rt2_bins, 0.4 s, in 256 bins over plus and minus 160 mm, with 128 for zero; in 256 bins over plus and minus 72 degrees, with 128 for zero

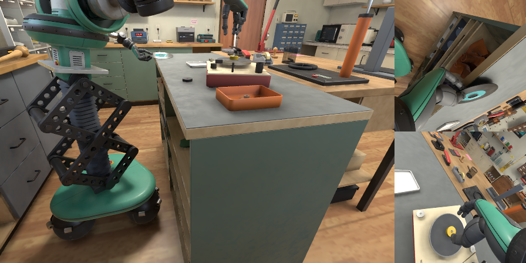R 466 -466 1045, 0 1 -100, 100 -2 0, 51, tips 15 14 124, 23 80 125, 6 80 125, -10 40 66, -22 39 60. L 589 302 876, 71 -70 -2, 2 -2 100, 0, tips 14 -40 124, 25 -50 126, 6 -53 125, -10 -41 57, -22 -42 51. Base. Camera -287 -991 1057, 64 60 -47, 69 -72 1

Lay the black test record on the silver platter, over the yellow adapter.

0 128 128 128 128 128 128 118 128 128 128 128 128 128 128 128 128 128 128 128 128 128 128 128 128 143 128 128 128 255 128 128 128 128 128 128 128 128 128 128 127 127 128 128 128 128 128 128
